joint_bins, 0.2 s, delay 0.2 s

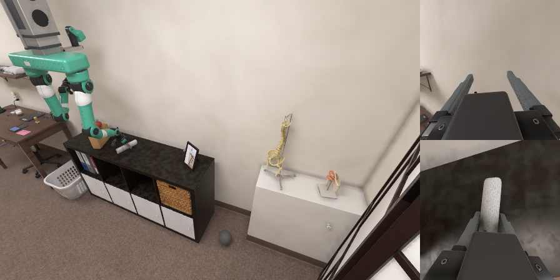R joints -7 -20 84 -1 -38 28, 228 -175 822, 43 4 -90, -30 -94 -18, 44. L joints 30 -4 140 0 -36 0, 379 419 1354, 85 49 17, 50 -87 0, 80. Torso joints 555. Base. Camera -840 -1421 1904, 76 31 -58, 37 -93 -1

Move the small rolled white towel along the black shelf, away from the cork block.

186 132 125 157 116 63 123 128 128 128 128 128 128 255 128 128 128 128
